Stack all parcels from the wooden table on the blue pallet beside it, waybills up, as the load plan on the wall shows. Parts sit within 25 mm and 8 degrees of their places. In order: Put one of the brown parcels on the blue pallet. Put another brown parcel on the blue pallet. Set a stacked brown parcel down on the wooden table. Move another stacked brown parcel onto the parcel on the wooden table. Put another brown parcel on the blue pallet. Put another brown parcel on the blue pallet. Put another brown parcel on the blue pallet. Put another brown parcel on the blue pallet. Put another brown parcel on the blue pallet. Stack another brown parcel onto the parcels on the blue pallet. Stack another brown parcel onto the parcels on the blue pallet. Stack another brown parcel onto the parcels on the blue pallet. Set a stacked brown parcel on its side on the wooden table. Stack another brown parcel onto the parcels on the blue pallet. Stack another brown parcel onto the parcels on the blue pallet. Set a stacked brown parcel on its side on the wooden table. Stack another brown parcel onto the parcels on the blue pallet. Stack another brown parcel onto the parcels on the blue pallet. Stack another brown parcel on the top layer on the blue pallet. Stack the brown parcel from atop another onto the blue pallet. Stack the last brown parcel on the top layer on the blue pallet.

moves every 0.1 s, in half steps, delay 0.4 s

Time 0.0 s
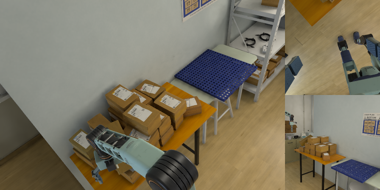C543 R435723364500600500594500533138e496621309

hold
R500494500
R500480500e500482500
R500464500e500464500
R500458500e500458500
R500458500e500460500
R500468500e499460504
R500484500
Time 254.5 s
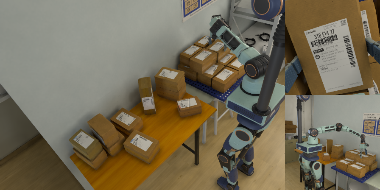C543 R612780662512599512569500428129e588683572

hold
hold
R500500500500500500510
R500500500500500500504
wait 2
R498500499
R500496500503500502500
R501492498506500506500
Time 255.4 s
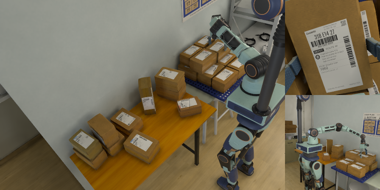C543 R613780662512599512569500428134e589683572

R501488498508500507500
R501486498508500507500
R500488500508500507500
R500488500508500507500
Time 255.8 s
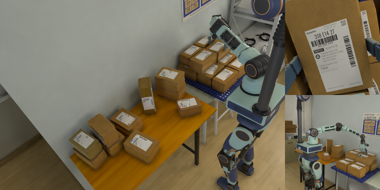C543 R612779662511598513569502428133e588682572

R498488503506500506500
R493488508504500505500
R489496512
R484498516
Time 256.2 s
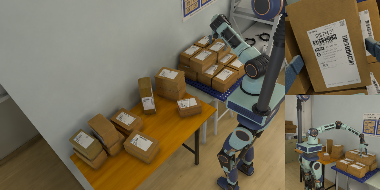C543 R613776662506598519569510428133e588676570

R489500512
hold
R499498502502500501500
hold
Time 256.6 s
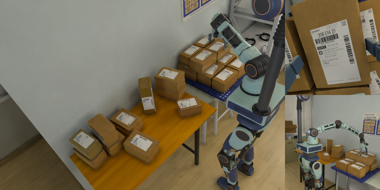C543 R610775664503598522568514428134e588674570

hold
R500484500
R499468495
R490458478500496500500
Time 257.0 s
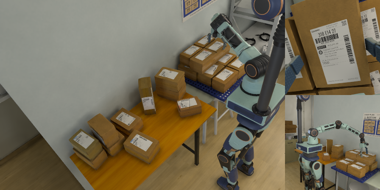C543 R610775665503598522568514428134e589675570

R477460456498492499504
R457476434499486497500
R444492417499482497500e449440440
R441500410499482497500e454444439
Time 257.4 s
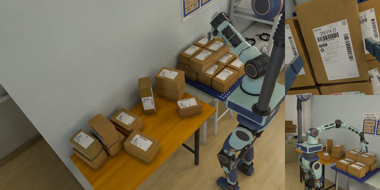C543 R609769663503597523569515429133e587669567

R442500409499482497500e463444437
R440500408497482498500e469450438
R440500408497480498500e473454438
R441500410499480497500
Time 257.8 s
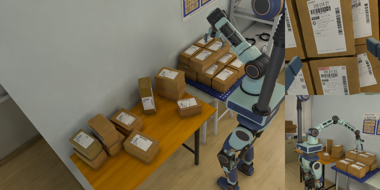C543 R600766649501597523576514437137e580659559

R441500410499480497500
R441500410497480498500
R439500409497480498500
R439500409499478497500
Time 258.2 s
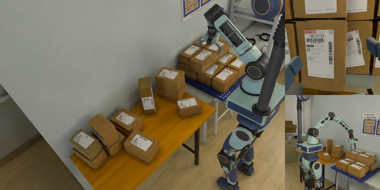C543 R587766628499597523585513449137e573647545

R441500410499478497500
R443500411498480499500e491476439
R443500411498480499500
R441498410499478497500
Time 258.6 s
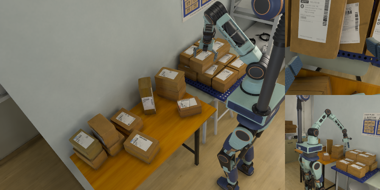C543 R573765609497597523592511463137e571637531

R441500410499478497500
R441500410498478499500
R439500409498478499500
R439500409498478496500
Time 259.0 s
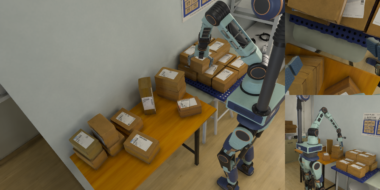C543 R561765589495597523597510478137e569631517

R439500409499478497500
R441500410498478499500
R443498411498478499500
R440498408499478497500e494504434
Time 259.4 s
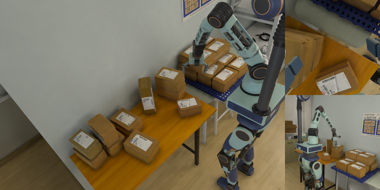C543 R547765569493597521600509495137e569628504

R441500410499478497500e494506434
R441500410498478499500
R441500410498478499500
R443500411501478498500
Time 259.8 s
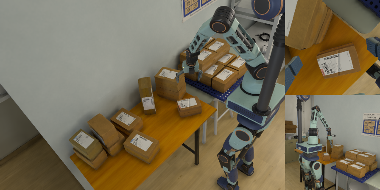C543 R533765546491598520599506514137e568627486

R442500409501478498500
R439498409498478499500
R441498410498478499500
R441500410498478499500
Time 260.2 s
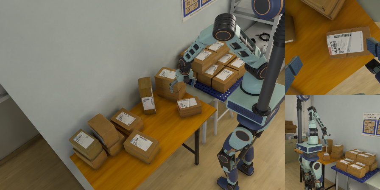C543 R521765529490598518596505528137e567629477

R441500410498478499500e495522456
R441500410498478499500
R441498410500480500500
R441498410500480500500
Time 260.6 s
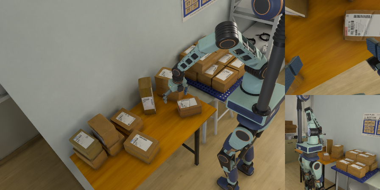C543 R508764509488598517590503544137e567632465

R442500409498478499500
R441500410498478499500
R440500408500480500500
R440500408500480500500
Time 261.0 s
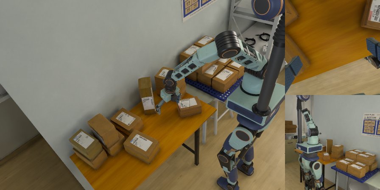C543 R495764489487598515582502558137e566637455

R441502410498480499500e479544472
R441508410498482499500
R443516411500482500500
R448532419500482500500
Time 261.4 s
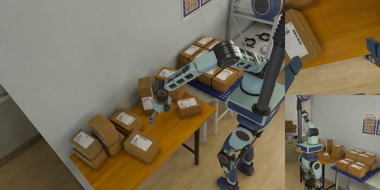C543 R482764469486598513572501570137e563644449

R455544435498486499500
R471548458497492501500
R486540485498496503500
R498522496
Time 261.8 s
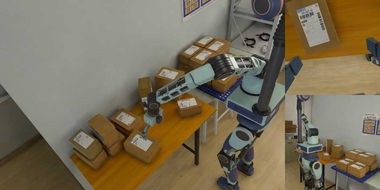C543 R469767450486598511561499579137e558655443

R500506500
R500500500
hold
hold
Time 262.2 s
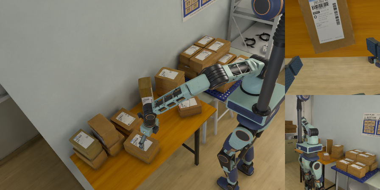C543 R464776442486598510556500583137e552667441

hold
hold
R501502503
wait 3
R485510510497500501500
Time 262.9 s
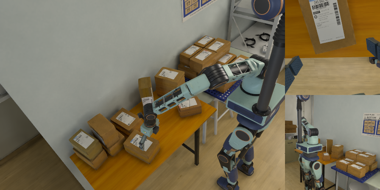C543 R464777442485598509556500583137e552667441

R472524521496500502500
R454540536494500503500
R442548540492498507500
R446550541492498507500
R461548528493500505500
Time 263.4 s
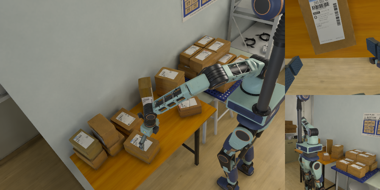C543 R463777443485598509556501583137e551667442

R477546517
R490544506
R495530497
R495520493499500502500
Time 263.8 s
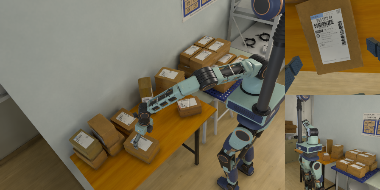C543 R452787451482598504556507583137e543677451

R493510492502500501500
R496506495504500498500
R498506496506500497500
R498506499506500497500
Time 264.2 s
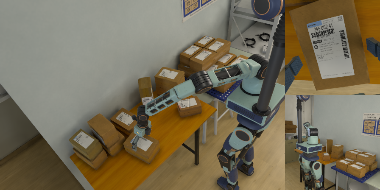C543 R449796453481598502556509583137e539685454

R499506497507500495500
R499510497506500494500
R498516499504500498500
R500522500
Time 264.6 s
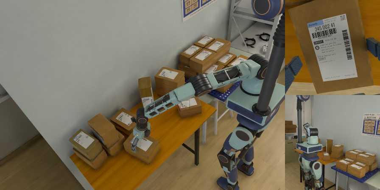C543 R448798452482598505556506583138e539689453

hold
R500506500
hold
hold
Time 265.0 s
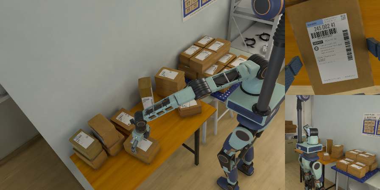C543 R448800452486599510556500583138e538696454

hold
R500500500500500500489
hold
hold
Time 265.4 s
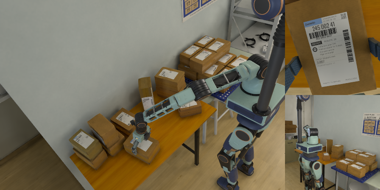C543 R448802452486598510556500583138e538697454

hold
hold
R498502499500500500494
hold
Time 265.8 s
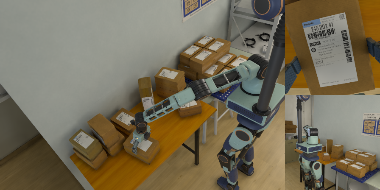C543 R448802452486598510556500583131e538697454

hold
R498484499
R500464500
R500430500
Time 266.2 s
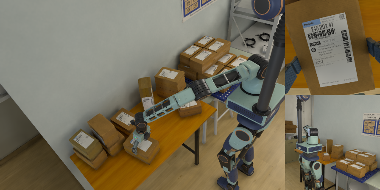C543 R448802452486598510556500583131e538697454

R500406500e514438487
R498390499
R500388500500500500500
R502390504
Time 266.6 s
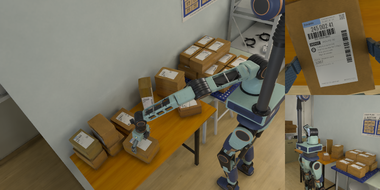C543 R448797452486599510556500583131e538694453

R506388506
R515390513
R525398524
R542412540e542418499
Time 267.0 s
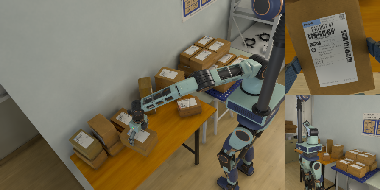C543 R448775452486599509556500583131e541680452

R559426555500502500500
R570448566
R576464572501504498500
R576484572
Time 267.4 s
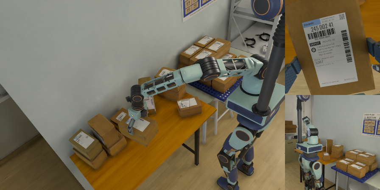C543 R452752456485598509556501583131e547664453

R577492574501504498500
R579496575e542450520
R581496577501502498500e541454521
R580498574501504498500
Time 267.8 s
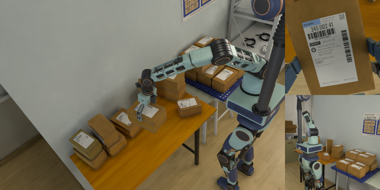C543 R468743470485598509557501582131e559645455

R579496575
R578496573501502498500
R580496574501502498500
R578496573501504498500
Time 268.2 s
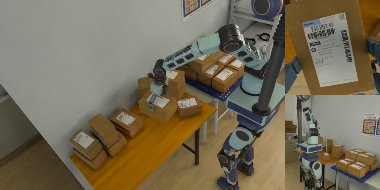C543 R485743487485598509559501581131e569633460

R577496575501504498500
R578498573
R578498573501502498500e534478533
R577496575501504498500e532482532
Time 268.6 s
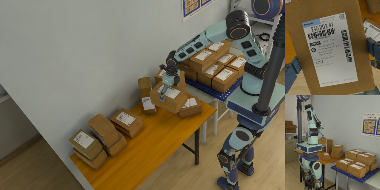C543 R502743503485598510560501580131e578623469

R578496573501504498500e535484536
R581498577501504498500
R576496572
R576496572500504500500
